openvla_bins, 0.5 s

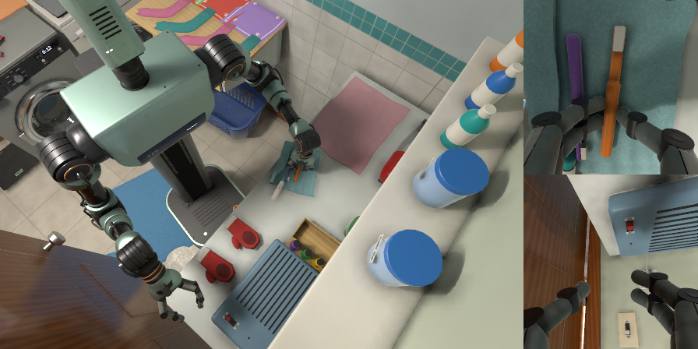R -207 385 857, 49 78 38, 76 -60 24, 45, tips 0 -32 145, 12 31 146, -12 30 146. L 158 -28 1248, 0 37 93, 95 28 -11, 10, tips 0 13 144, 12 -13 146, -12 -14 146. Base. Camera 2033, 0 -37 -93

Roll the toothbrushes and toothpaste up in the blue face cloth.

128 128 128 128 128 128 92 128 128 128 128 128 128 128 128 128 129 128 126 128 128 128 48 128 138 131 128 117 131 128 120 130 128 128 128
